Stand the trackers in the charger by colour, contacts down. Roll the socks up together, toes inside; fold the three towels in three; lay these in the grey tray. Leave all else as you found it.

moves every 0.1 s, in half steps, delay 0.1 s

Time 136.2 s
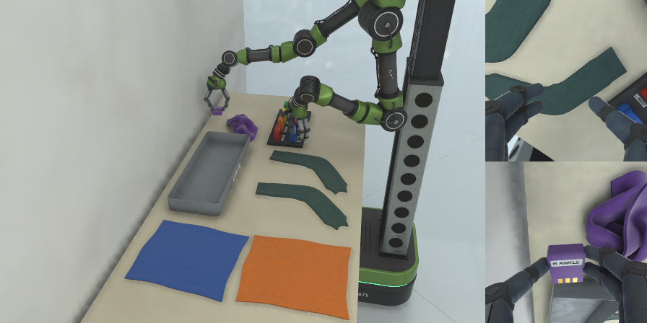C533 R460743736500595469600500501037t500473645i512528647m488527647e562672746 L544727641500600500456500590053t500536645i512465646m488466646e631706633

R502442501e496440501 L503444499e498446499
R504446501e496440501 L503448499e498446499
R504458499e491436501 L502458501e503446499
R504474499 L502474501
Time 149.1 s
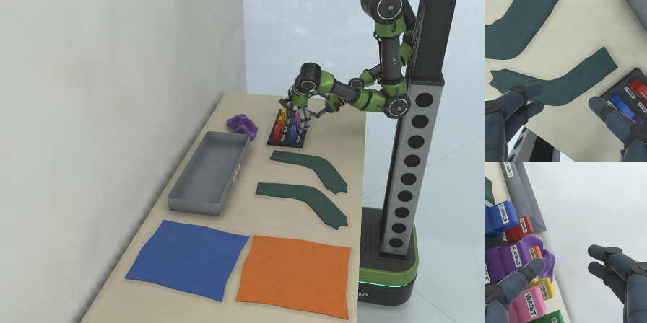C533 R565734717403491477504403524052t500465645i512534647m488534647e689676754 L544716641500600500456500590053t500536645i512465646m488466646e631692633

R499488516547486505500
R499490516547486503500
R499492516546486500500
R499490516546486500500
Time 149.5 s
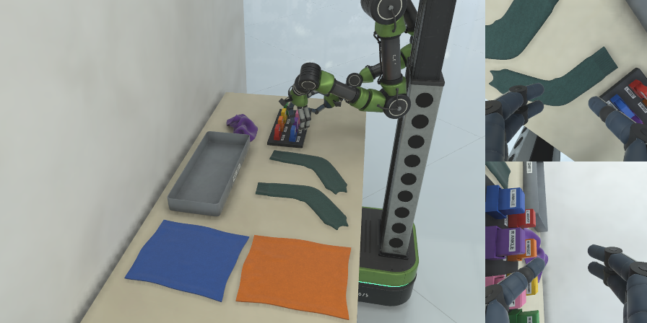C533 R565732720405496468505400498052t500465645i512534647m488534647e693675743 L544716641500600500456500590053t500536645i512465646m488466646e631692633

R498490518546484500500
R498490518547484498500
R498490518545482498500
R499490516545482496500
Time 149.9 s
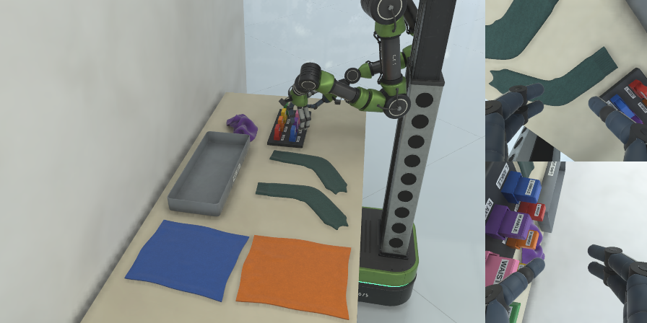C533 R564731722409506459506404472052t500465645i512534647m488534647e694674734 L544716641500600500456500590053t500536645i512465646m488466646e631692633

R498492518544480495500
R498490518544480495500
R498492518544478495500
R497492516544478495500
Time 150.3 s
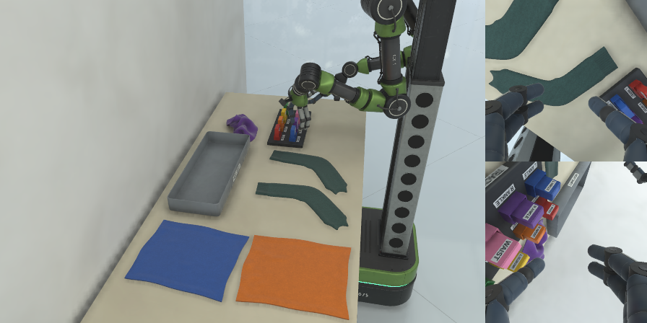C533 R564729725414520453508414450052t500465645i512534647m488534647e693674728 L544716641500600500456500590053t500536645i512465646m488466646e631692633

R496492518542478493500
R496492518542476493500
R498492518540476492500
R498492518540474492500
